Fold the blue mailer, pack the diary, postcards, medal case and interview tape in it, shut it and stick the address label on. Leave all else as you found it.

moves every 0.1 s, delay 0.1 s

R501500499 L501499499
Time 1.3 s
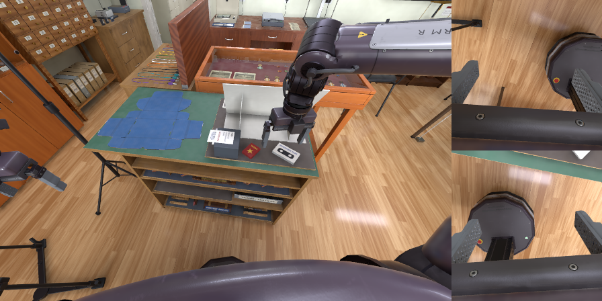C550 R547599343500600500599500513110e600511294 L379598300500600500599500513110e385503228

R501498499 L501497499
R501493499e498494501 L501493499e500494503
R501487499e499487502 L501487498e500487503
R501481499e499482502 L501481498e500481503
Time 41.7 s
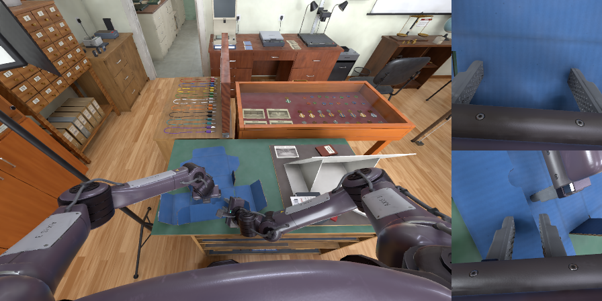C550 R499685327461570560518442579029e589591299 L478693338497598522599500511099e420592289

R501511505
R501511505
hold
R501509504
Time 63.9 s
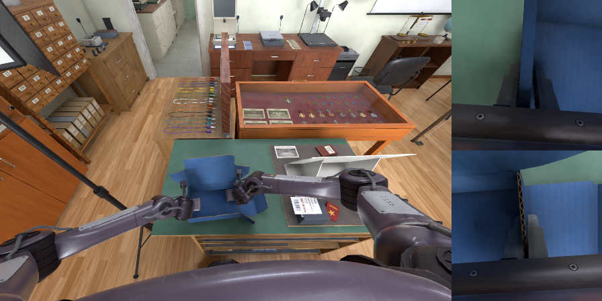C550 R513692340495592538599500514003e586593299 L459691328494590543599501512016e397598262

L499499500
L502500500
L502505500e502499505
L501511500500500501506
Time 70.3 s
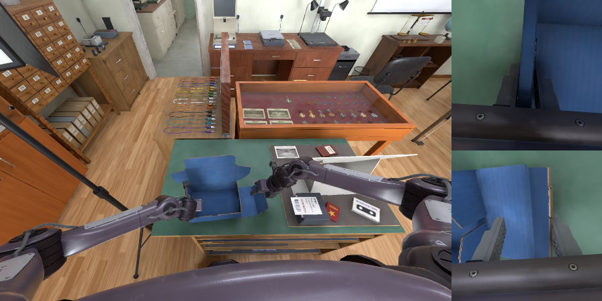C550 R537683337465593510593534511050e610581286 L458691328486589544599511510016e400599263

hold
R499500500
R498500501
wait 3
R492513498500500495500
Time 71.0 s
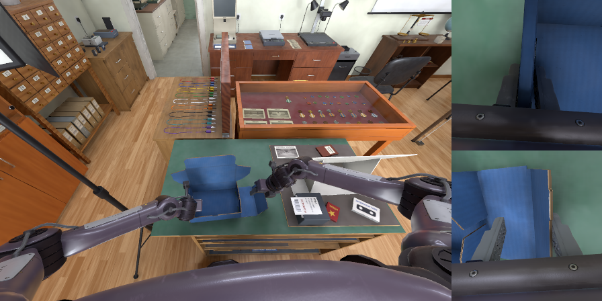C550 R537683337465593510593534511050e610582286 L458691328486589544599511510016e400599263

R486525497499500490500
R485522497500500489500
R489513498501500491500
R491506498500500495500
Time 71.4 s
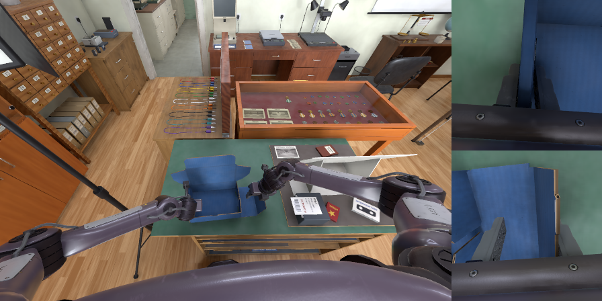C550 R532691337475596510597524511050e602587291 L458691328486589544599511510016e400599263

R491502498
R491498498500500504500
R496492499500500509500
R496486499500500514500e517491491
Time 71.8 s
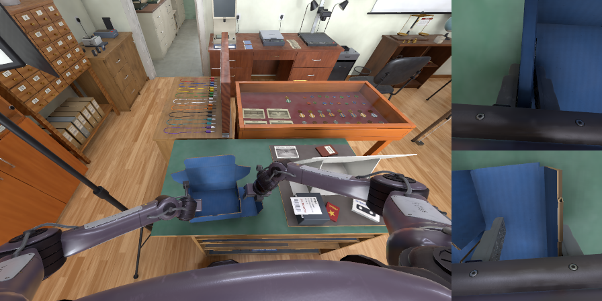C550 R530692336479597510597520511050e600589292 L458691328486589544599511510016e400599263

R495483499500500518537
R492480498501501521500
R487477498503503522500
R480472496505504522500
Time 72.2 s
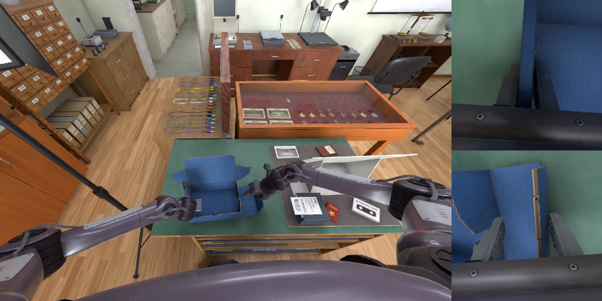C550 R528684336453587512588546509057e610584284 L458691328486589544599511510016e399599263

R475468496506504522500
R471467495506505522500
R466470494505507522500
R462480493505507520500
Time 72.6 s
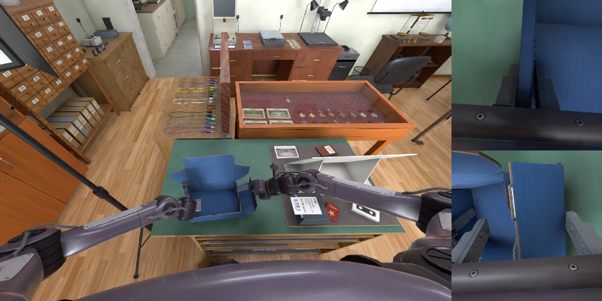C550 R522672336433571522574567508089e615582278 L457691329485589544599511511017e399599263

R464493493505507517487
R477513495504507510500e490520495
R491523500504506502476
R500521500503503492500
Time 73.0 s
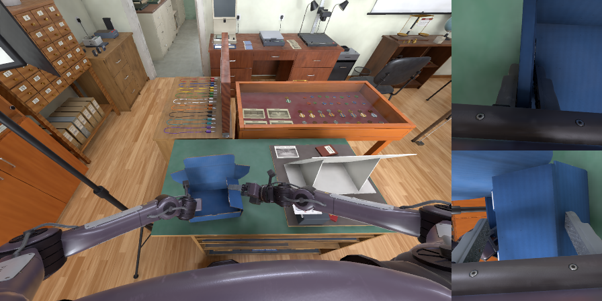C550 R510669335424554536560580507088e614588274 L458691329485589543599511511017e400600264

R502519498502501486470
R500515499502500483500
R499513498502500482491
R500509499502500483500
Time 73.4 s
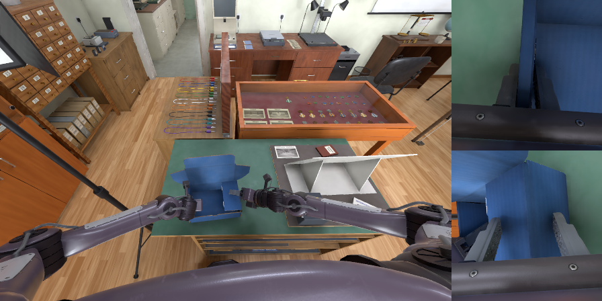C550 R511677335436565540574567508058e611591275 L458691329485589543599511511016e400600263

R500506499501500483493
R501506500501500483500
R501509500501500484489
R503511500501500486500e488505510
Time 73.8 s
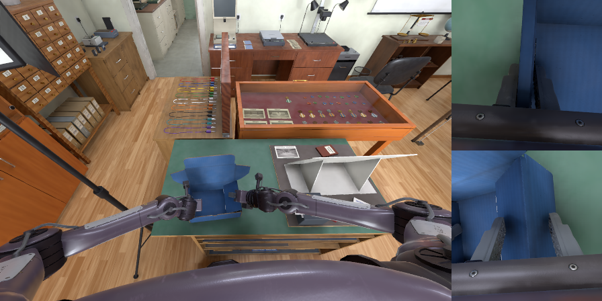C550 R511681334455578542588546510050e607593278 L458691329485589543599511511016e400600263

R503511500501500489490e489504509
R505512500501500489487
R504511500501500489488
R506512500501500484500
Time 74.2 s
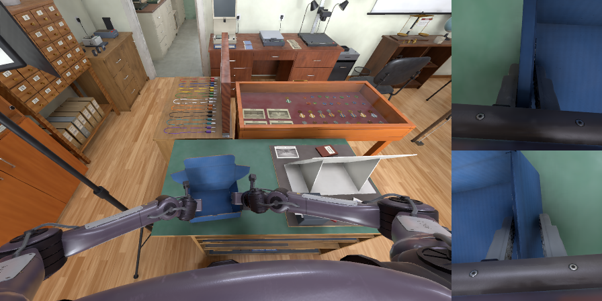C550 R512685335470585544595528511028e603596282 L458692329485589543599511511016e400600263

R505513500501500481490
R506515501501500484490
R505516500501500490500
R505516500500500495496
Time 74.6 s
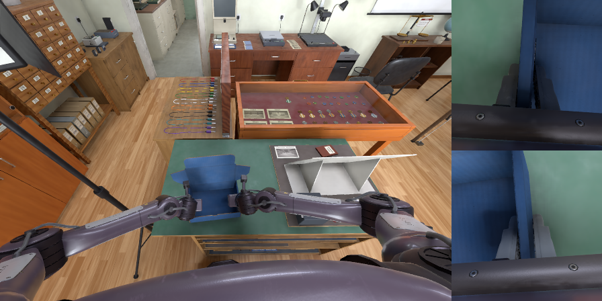C550 R514688335491588547599504511013e596600285 L458692329485589543599511511016e400600264

R504513500
R504507500
R504500500
R503499500
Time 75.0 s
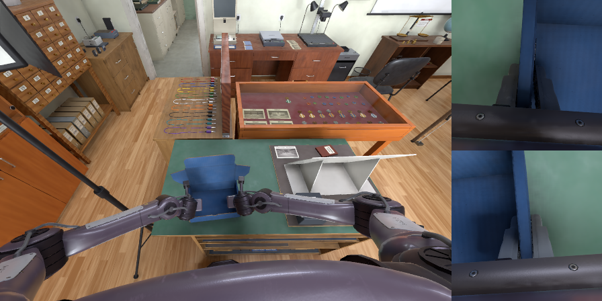C550 R515690335495588546599500511010e594601285 L458691329485589543599511511016e400600264

R503499501
hold
R503500501
R503506501
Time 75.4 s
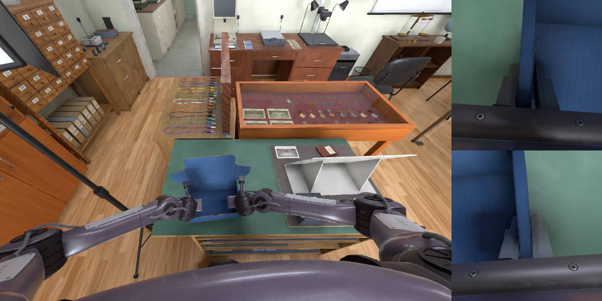C550 R515690334495589546599500512009e594601285 L458691328485589543599511511016e400600263

R503512501501501499506
R505517501501501493500
R507520501502500488500
R506518501502501490500e485505508
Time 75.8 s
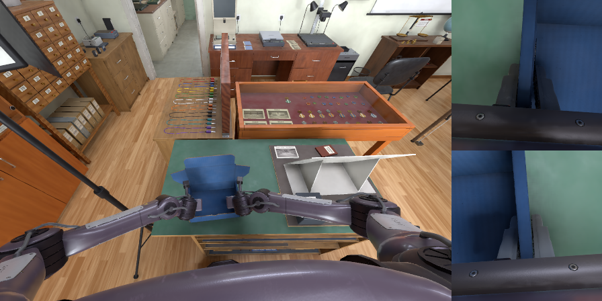C550 R515691336499588547599495512014e592602286 L458692330485589543599511511016e400600265

hold
hold
hold
hold
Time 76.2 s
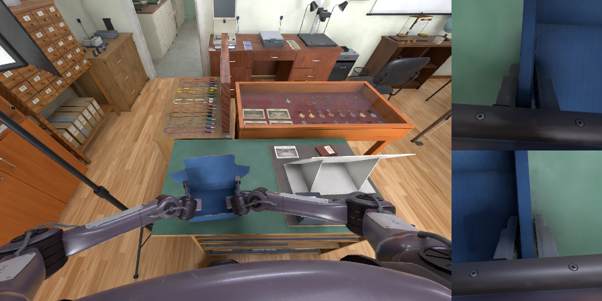C550 R515691336502589546599490513017e590603287 L458691330485589543599511511016e400600265

hold
R502509501502502504492 L501504499503499495492
R500502502501501509500 L503501500504499489500
R503501506502501506500 L503501503503500492500
R507501511 L502501508
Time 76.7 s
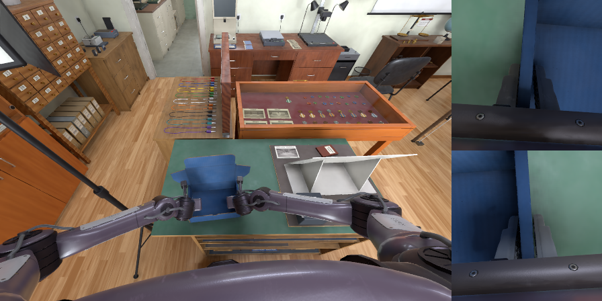C550 R515691334495590544599499513010e594601285 L460691329494589545599500512015e398598262

R511502518503501501500 L506503515
R513502524 L510503521
R514502525 L510503523e516503515
R513502523 L509503521e515502515
